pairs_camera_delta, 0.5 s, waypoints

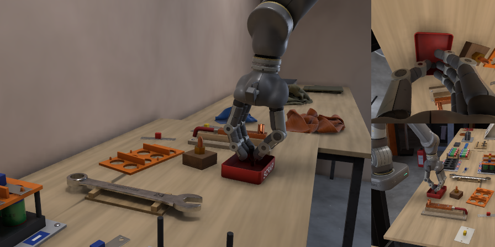R 152 56 769, -10 96 28, -87 -22 45, 9, tips 0 -16 176, 30 11 177, 0 16 178, -30 13 177. Camera 286, 1 -97 -23

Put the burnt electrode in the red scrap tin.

position x=-9 y=+21 z=-10 rotation rx=-0.2 ry=+0.1 rz=+0.2 grip=+6 thumb thumb_x=+0 thumb_y=-4 thumb_z=+0 index index_x=+0 index_y=+4 index_z=+0 middle middle_x=+0 middle_y=+4 middle_z=+0 ring ring_x=+0 ring_y=+4 ring_z=+0
